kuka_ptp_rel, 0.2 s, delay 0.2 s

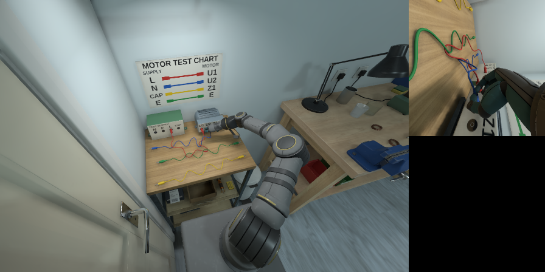R joints 55 71 57 76 9 45 -140, 610 -42 59, 60 18 -78, -7 98 18, 0, tips 15 27 91, 17 43 90, 6 36 62. Torso joints 573. Base. Head -14 48. Camera 14 139 694, 65 -17 -74, -25 -97 0

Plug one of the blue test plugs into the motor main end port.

PTP_REL {A1 0.93, A2 -0.43, A3 0.24, A4 1.51, A5 0.08, A6 -0.52, A7 -0.26}
SET_index({index_x -0.4, index_y 0.2, index_z -0.3})
